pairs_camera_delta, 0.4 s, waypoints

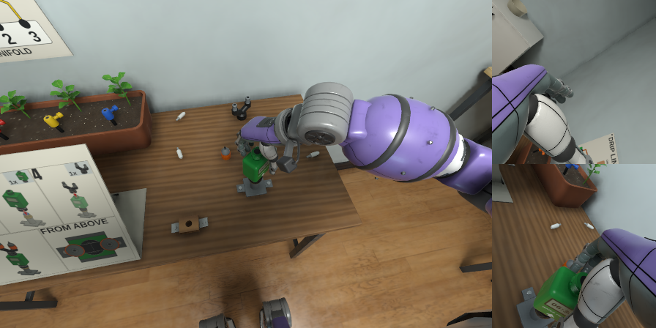R 24 -13 500, 1 53 85, -76 -55 35, 68, tips 15 -1 124, 21 82 125, 4 82 125, -13 85 122. L -447 -142 -36, -51 -66 55, 83 -55 10, 96, tips 15 12 123, 21 -106 124, 4 -106 125, -13 -107 122. Base. Head -13 58. Camera 561, 0 -53 -85

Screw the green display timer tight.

R: position x=+1 y=+0 z=+0 rotation rx=+0.0 ry=+0.0 rz=+0.0 grip=-7 thumb thumb_x=+0 thumb_y=+0 thumb_z=+0 index index_x=+0 index_y=-8 index_z=+0 middle middle_x=+0 middle_y=-8 middle_z=+0 ring ring_x=+0 ring_y=-8 ring_z=+0 | L: position x=+0 y=+0 z=+0 rotation rx=+0.0 ry=+0.0 rz=+0.1 | base forward=+0 left=+0 turn_left=+0.0
